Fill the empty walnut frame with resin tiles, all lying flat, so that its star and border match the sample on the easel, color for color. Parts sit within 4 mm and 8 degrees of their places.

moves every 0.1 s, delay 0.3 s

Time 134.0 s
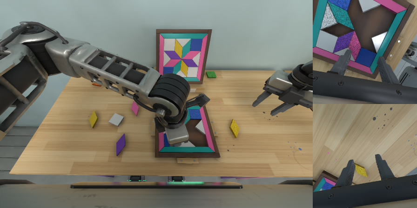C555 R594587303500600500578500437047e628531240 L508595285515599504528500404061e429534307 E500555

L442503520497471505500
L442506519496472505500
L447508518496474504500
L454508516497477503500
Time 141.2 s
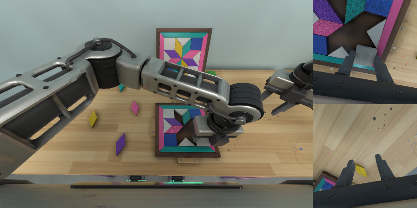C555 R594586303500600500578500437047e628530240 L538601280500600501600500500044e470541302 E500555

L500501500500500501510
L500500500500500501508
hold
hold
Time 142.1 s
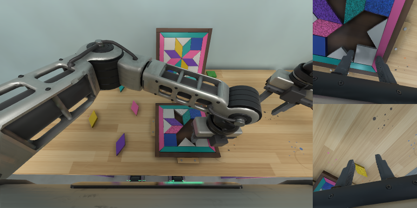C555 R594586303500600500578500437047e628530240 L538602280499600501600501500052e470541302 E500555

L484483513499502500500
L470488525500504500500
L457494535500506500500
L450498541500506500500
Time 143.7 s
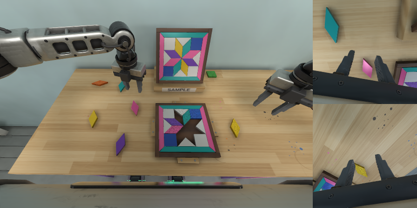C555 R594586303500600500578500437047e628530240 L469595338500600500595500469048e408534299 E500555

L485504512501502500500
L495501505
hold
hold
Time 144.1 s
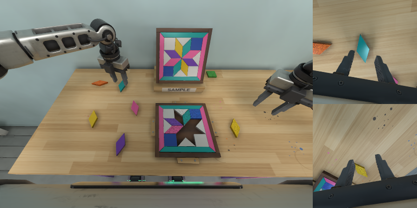C555 R594586303500600500578500437047e628530240 L455598349500600500593500463048e405535297 E500555

hold
hold
hold
L501500499
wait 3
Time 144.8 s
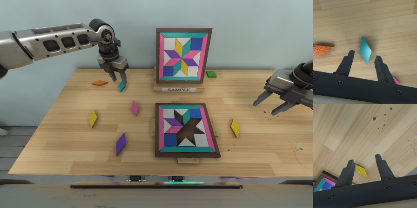C555 R594586303500600500578500437047e628530240 L455598349500600500593500463048e405535297 E500555

L500507501
L500513501
L500514501
L500512501500501501500
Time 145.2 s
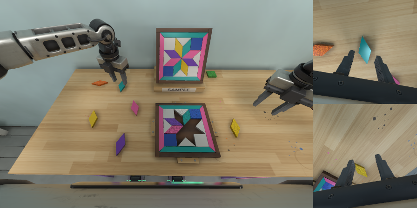C555 R594586303500600500578500437047e628530240 L455599349500600500593500463048e405535298 E500555

L500509500
L500504500500500500500
L500501500
hold
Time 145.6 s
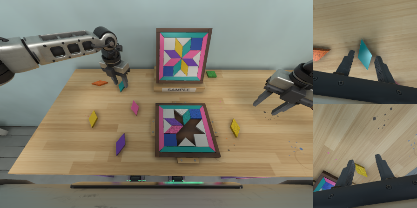C555 R594586303500600500578500437047e628530240 L455605349499600500593501462048e406538298 E500555

L500500500500500500471
hold
hold
hold
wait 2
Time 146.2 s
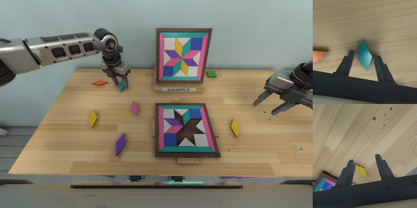C555 R594586303500600500578500437047e628530240 L455605349500600500593500463048e406538298 E500555

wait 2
L500494500
L501487499
L507481493500501500500
L515481485500503500500
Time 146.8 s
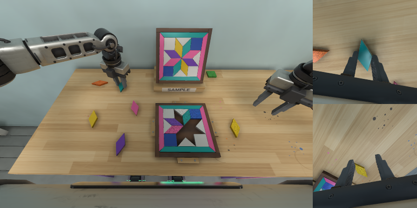C555 R594586303500600500578500437047e628530240 L455605349500600500593500463030e406538298 E500555

L527486473500505500500
L539493462499507500500
L545497456499508500500e514496508
L547499454500509500500e519497510
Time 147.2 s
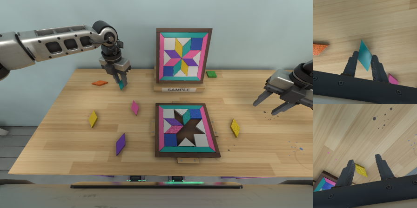C555 R594586303500600500578500437047e628530240 L460597345500600501592501460030e406534298 E500555

L548500453500509500500
L548501453499508500500
L548501453499508500500
L547501453500509499500
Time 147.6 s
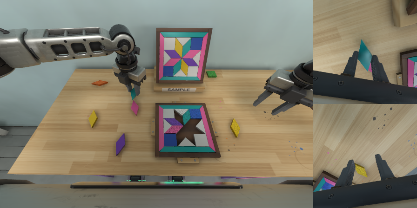C555 R594586303500600500578500437047e628530240 L480595325499600501586501449030e414533302 E500555

L547502453500509499500
L547504454499509500500
L544506457499508500500
L538507462500507500500
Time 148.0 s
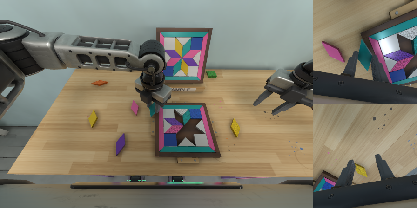C555 R594586303500600500578500437047e628530240 L501596304500600501578501438030e432535307 E500555

L526505474
L514502486500502499500
L505501495
hold
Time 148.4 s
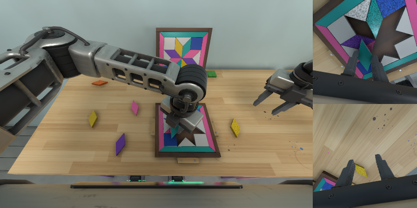C555 R594586303500600500578500437047e628530240 L519598286499600500571501429030e451538307 E500555

hold
hold
hold
hold
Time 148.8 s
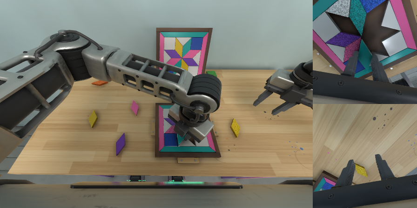C555 R594586303500600500578500437047e628530240 L521599284500600500570500429030e453539307 E500555

hold
L499500501
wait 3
L500501500
L500503500
L500505499
L500505499
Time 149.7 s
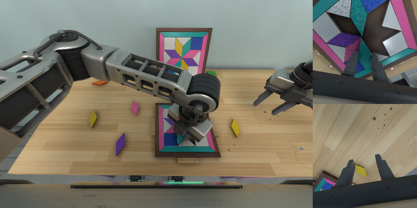C555 R594586303500600500578500437047e628530240 L521599285500600500570500429030e452539307 E500555

L500505500
L500504500
L500502499
L500501499
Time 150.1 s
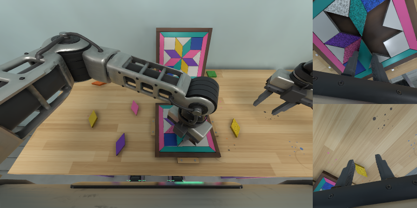C555 R594586303500600500578500437047e628530240 L520601284500600500570500429030e452540307 E500555

L500501500500500500510
L500500500500500500508
hold
hold
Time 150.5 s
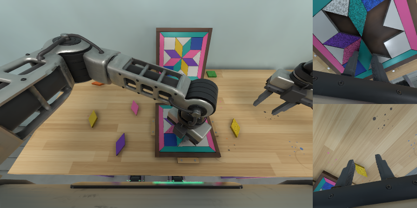C555 R594586303500600500578500437047e628530240 L520602284500600500570500429032e452540307 E500555

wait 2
L500495500
L498489500500500500509
L491484502500498500500
L481483505500496500500
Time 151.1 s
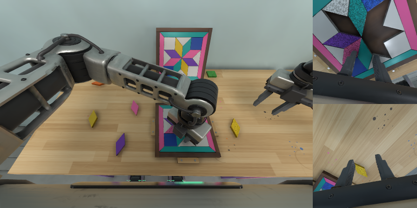C555 R594586303500600500578500437047e628530240 L520602284500600500570500429038e452540307 E500555

L464488508500493500500
L448494511500490500500
L440498513500488500500
L438500514499487501500
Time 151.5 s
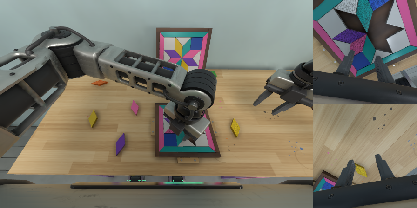C555 R594586303500600500578500437047e628530240 L514595286500600500573500432047e443536308 E500555

L437500513499487501500
L437500513500487500500
L437501514500487500500
L437501514500487501500e443492457
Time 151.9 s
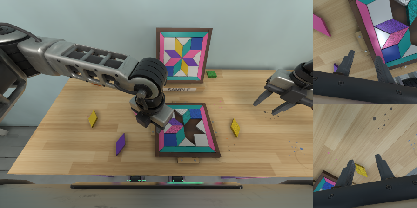C555 R594586303500600500578500437047e628530240 L488594291500600500584500446047e413535302 E500555

L437503514500487501500e447492451
L438506513500488501500
L441508512500488501500
L449508511500489500500
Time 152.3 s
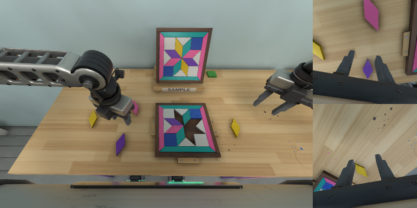C555 R594586303500600500578500437047e628530240 L461594297500600500593500464047e387533283 E500555

L466506508500493500500
L482504504500497501500
L493501502500499501500
hold
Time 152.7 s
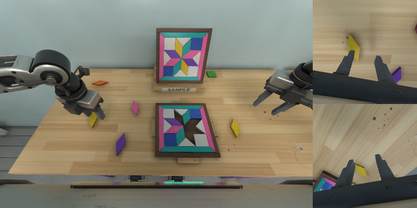C555 R594586303500600500578500437047e628530240 L437598302501600500598499480047e375533265 E500555

hold
hold
hold
Re500495500 L500507500e501498502
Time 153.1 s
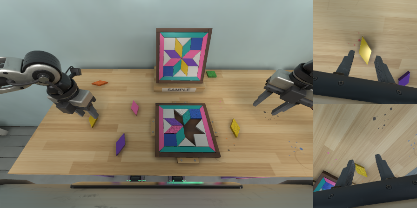C555 R594586303500600500578500437047e628530240 L434598303500600500598500482047e375533264 E500555

L500513500
L500514500
L500512500
L500508500
L500504500
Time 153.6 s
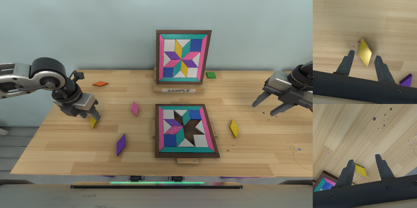C555 R594588303500600500578500437047e628531240 L434604303500600500598500482047e375534264 E500555

hold
L500501500
L500500500500500500471
L500500500
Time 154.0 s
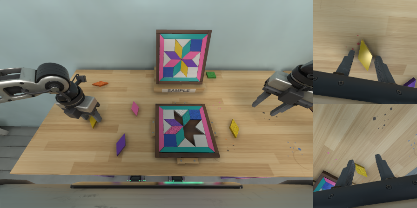C555 R594588303500600500578500437047e628530240 L434606303500600500598500482047e375535265 E500555

hold
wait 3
L500494500
L502487500
L510481498
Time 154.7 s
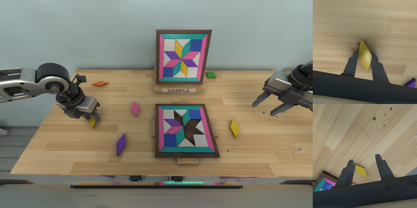C555 R594588303500600500578500437047e628530240 L434606303500600500598500482030e375535265 E500555

L521480496500499500500
L539486493500498500500
L556493489500497500500
L565498487499496500500e544504556
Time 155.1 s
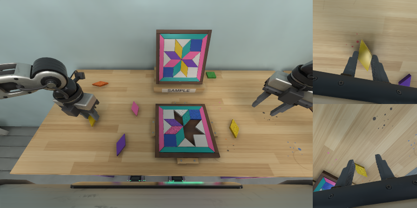C555 R594588303500600500578500437047e628530240 L437600303500600500598500482030e377534267 E500555

L568500487500496500500
L569500487500496500500
L569500486500496499500
L569500486500496499500
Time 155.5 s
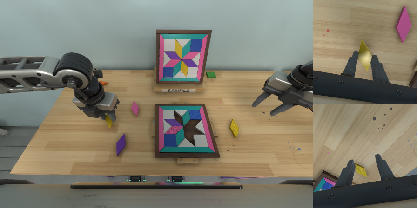C555 R594588303500600500578500437047e628530240 L462597298499600500599501487030e395536290 E500555

L569500487500497499500
L570502486500497499500
L569505486500496499500e572504508
L564506488500496499500e567504500
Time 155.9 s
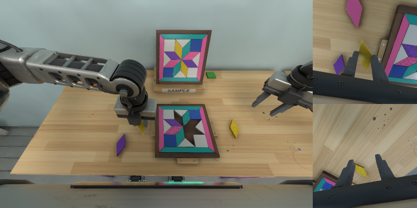C555 R594588303500600500578500437047e628531240 L492598292499600500600501493030e425541305 E500555

L555506490
L538505493501498499500
L520503497
L507501500
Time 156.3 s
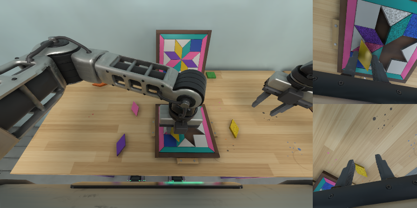C555 R594588303500600500578500437047e628531240 L521600286499600499600501498030e454543306 E500555

hold
hold
L500502500
L500504500
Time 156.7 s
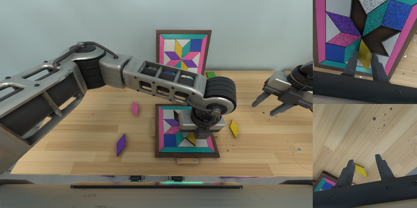C555 R594588303500600500578500437047e628531240 L529601284500600500600500500030e460543305 E500555

L500505500
L500505500
L500504500
L500504499
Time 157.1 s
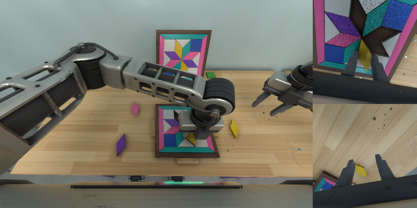C555 R594588303500600500578500437047e628530240 L529602285500600500600500499030e460544305 E500555

L500503499
hold
L501500500499501500510
L500500500499501500508
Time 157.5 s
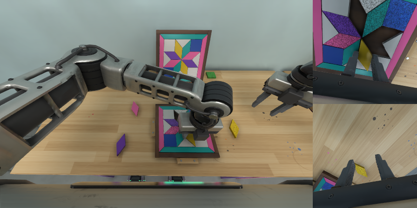C555 R594588303500600500578500437047e628530240 L529604284500600500600500499030e460545304 E500555

L500500500500500500500
hold
hold
hold
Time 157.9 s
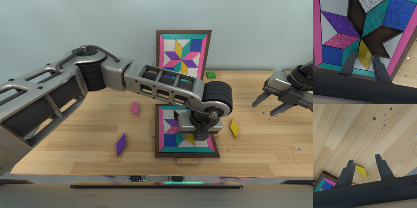C555 R594588303500600500578500437047e628530240 L529604284500600500600500499038e460545304 E500555

R495500499 L500489500
R487501497 L498476500500500500540
R471502494500499500500 L491468502500500500540
R455503491 L480467504500500500540
R443503489500498500500 L463476507500500500533
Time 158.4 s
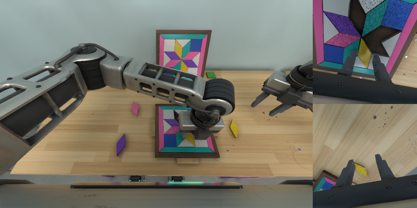C555 R591588302500600500578500437047e628531241 L529599284500600500600500499047e459543305 E500555

R438503488 L447488509
R436503488500499500500 L439495510
R436504487500498500500 L436499510
R436504487e462526557 L435501510
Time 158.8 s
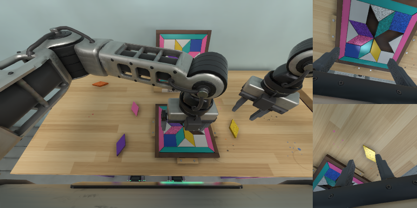C555 R568589298500600500579500439047e625540254 L513588287500600500600500499110e444537308 E500555

R435504487500499501500e456512558 L435501510
R435503487500498500500e451501558 L435501511
R436503487e443493555 L435501511
R436504487500499501500e438490547 L435501510
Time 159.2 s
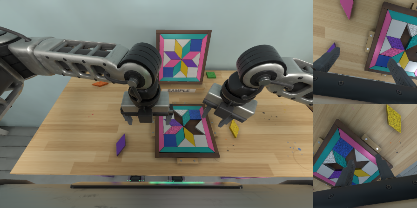C555 R543591293500600500581500441047e614550272 L489588291501600500600499499110e421537305 E500555

R436504487500498501500e434496537 L435500510
R436504487e430503527 L435500510
R435504487499498501500e430495520 L435500510
R435506487e431493512 L436500511
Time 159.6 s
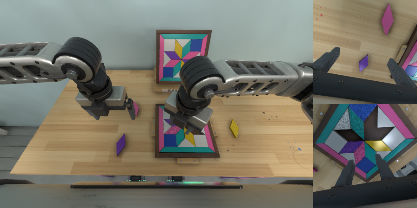C555 R512593287501600500582500443047e582548300 L457588296501600500600499499110e386534281 E500555

R436508487500498501500 L437500511
R440511488 L441500510
R447511490500499501500 L448500508
R464508493 L464500506
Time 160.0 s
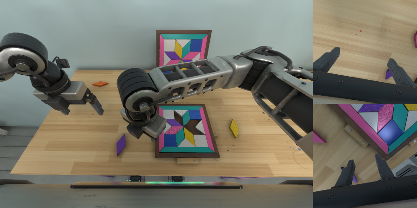C555 R484596281501600500584499445047e551547306 L429588301500600500600500499110e372531256 E500555

R481504496 L481500503
R493502499 L493500502
hold
L500500500
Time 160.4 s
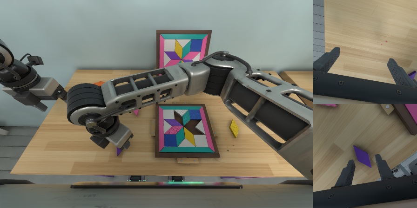C555 R467599278501600500584499446047e535548303 L412588304500600500600500499110e369530246 E500555

hold
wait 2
R500507500
R500513500
R500514501
